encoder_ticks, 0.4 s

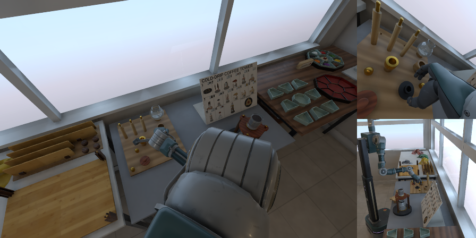R joints -14 12 14 98 -13 -62 51, 384 -392 74, 0 0 -100, 57 -82 0, 57, tips 15 11 125, 23 82 125, 6 83 125, -10 41 65, -21 39 59. Torso joints 851. Base. Head -61 53. Camera 87 -69 844, 29 -53 -80, -88 -48 0
1892,2186,2210,3164,1902,1348,2624,57,15,11,125,23,82,125,6,83,125,-10,41,65,-21,39,59,851,0,0,2048,1350,2649

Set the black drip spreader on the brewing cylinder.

1887,2185,2212,3167,1903,1350,2623,57,15,11,125,23,82,125,6,83,125,-10,41,65,-21,39,59,851,0,0,2048,1351,2648
